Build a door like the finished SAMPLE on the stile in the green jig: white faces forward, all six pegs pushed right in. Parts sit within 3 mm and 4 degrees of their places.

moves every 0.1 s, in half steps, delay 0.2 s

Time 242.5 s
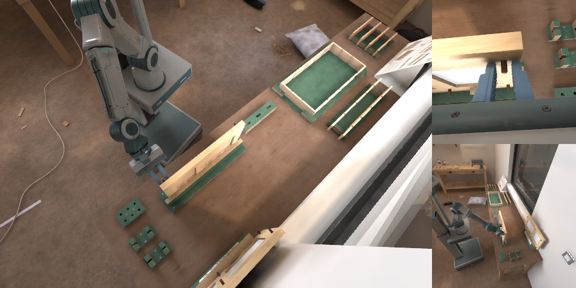C567 R464702297545574450425501434018e417618401

R488500514
R488500514
R488500514
R481500521
R478500524
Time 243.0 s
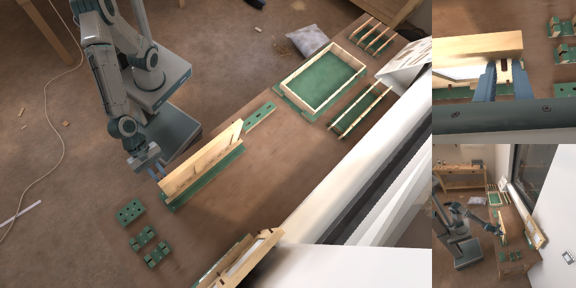C567 R462702300545574450425501434018e416616404

R483500518
hold
hold
hold
hold
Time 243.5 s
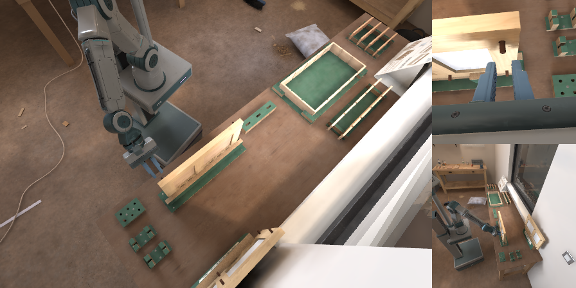C567 R458702303545574450425501434018e415615407

R485504507500494506500
R470510512499486515500
R463520508497480522500
R464528499498476528500
R466532492497474530500
R467532490497474530500
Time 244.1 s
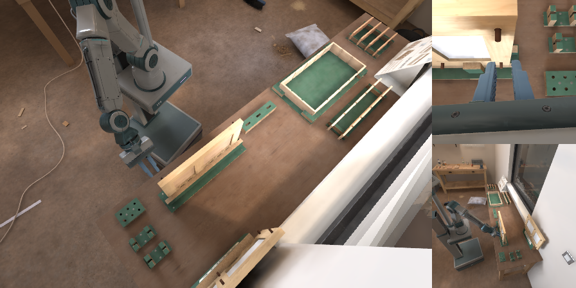C567 R453705305542578453432492427018e415616406

R465532490497476530500
R467530490497476530500
R465530490497476530500
R465530490497474530500
R467530488498474532500
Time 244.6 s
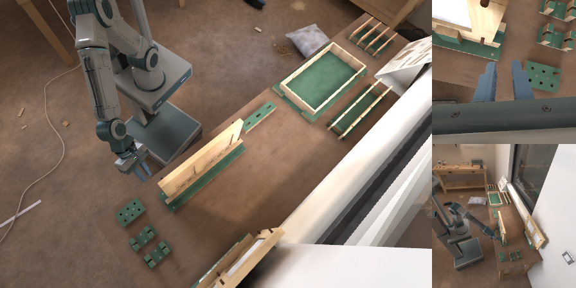C567 R444713302530586459455475414018e415618401

R470530486498474532500
R472528484497476530500
R471528482497476530500
R470528480497474530500
R474526479495474531500
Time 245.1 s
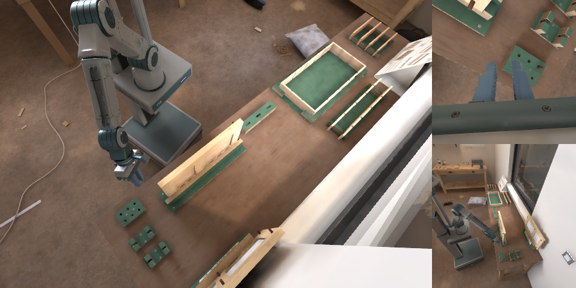C567 R436720299515591462483464408018e418621394

R474526477495474531500
R476526476497476530500
R477524474497476530500
R479524473497474530500
R480522471498474532500
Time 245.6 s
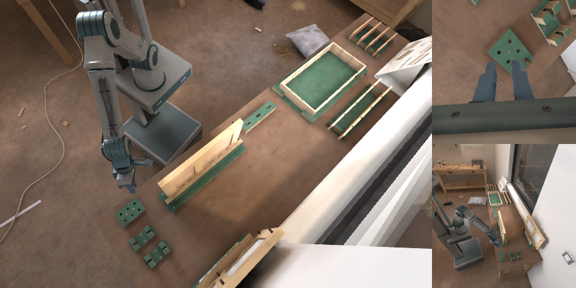C567 R430727293500592461514461409018e422625388

R481524468498474532500
R483522468495476531500
R481522468495476531500
R483520466495474531500
R485522465497474530500
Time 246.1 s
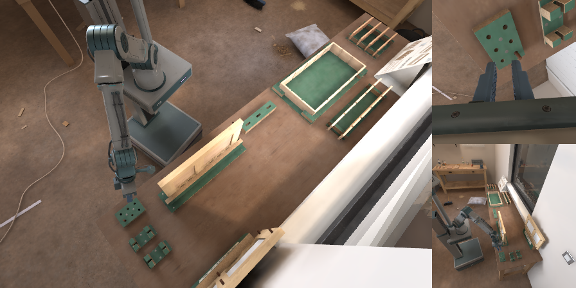C567 R425733285485589457543467416018e429630381

R486522464497474530500
R486520463497476530500
R486520463497474530500
R484520463495474531500
R485520465495474531500
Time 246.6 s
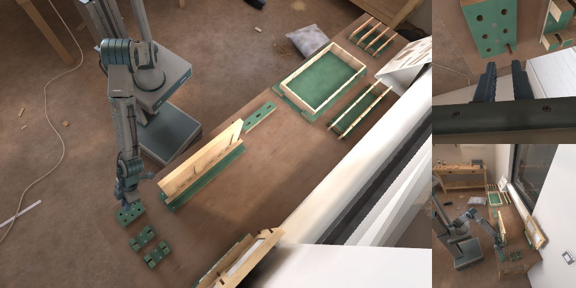C567 R421739276473582450568480430018e437637374

R488518464497476530500
R490516468498480526500
R492512475498482520500
R496506487497490511500
R498500494497496505500
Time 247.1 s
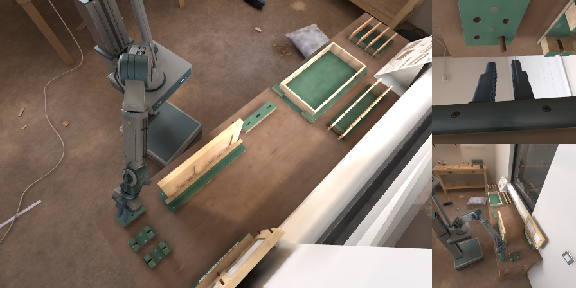C567 R417744268465573442584497446018e447645369

hold
hold
hold
R497514499
R497528497
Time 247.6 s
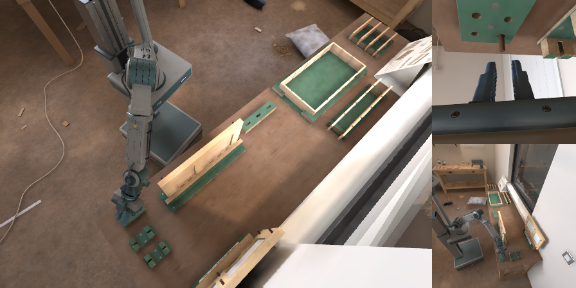C567 R417744266465571440586499449018e449646369

R497536497
R499532498501500502500
R497520499
hold
R498500501
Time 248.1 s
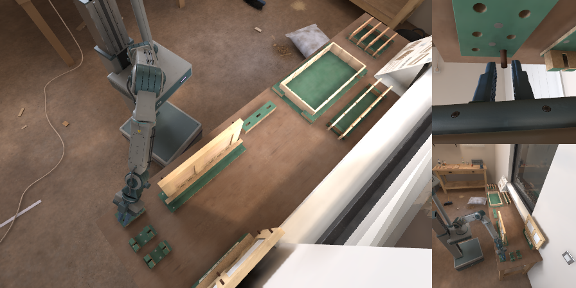C567 R416751266464571440586500449018e452652366

R501498502500500500481
hold
R500500500
hold
hold
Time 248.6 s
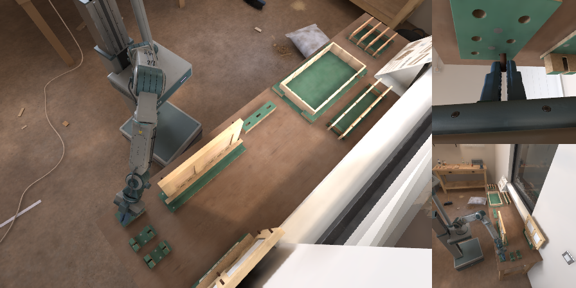C567 R416751266464571440586500449006e453652366

hold
R500484500
R500468500
R498450501
R500450500
R500464500
R500484500
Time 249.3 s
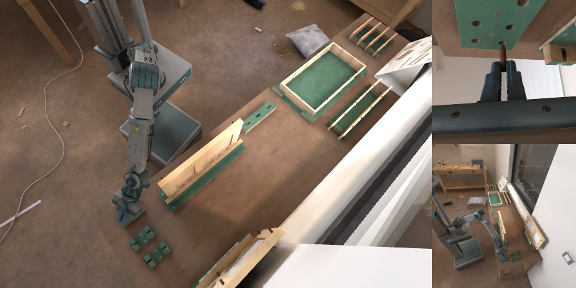C567 R416745266464571440586500449006e448646369

hold
R502500499
hold
R507496508500504494500
R514490523501512485500
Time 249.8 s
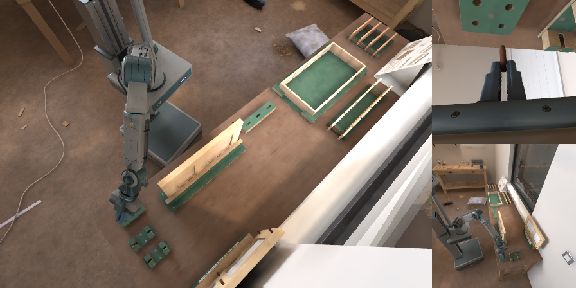C567 R416741266464571440586500449006e446645370

R519482538501518479500
R524480547502524474500
R527478550503526470500
R527476552504526467500
R525476553504526467500
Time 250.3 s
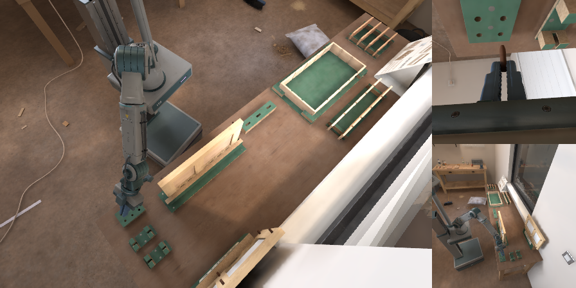C567 R422737275469578446575486436006e441637375

R529476552503526470500
R530476549503526470500
R532476548503526470500
R530476549505526469500
R534476548502526468500
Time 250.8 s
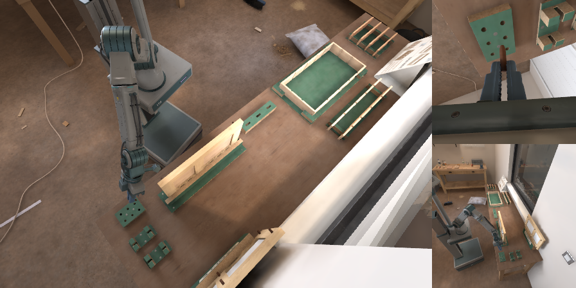C567 R429731287479586454553470421006e434628385

R536476545502526468500
R539478544503526470500
R539478542505526469500
R541478542505526469500
R540474540504526467500
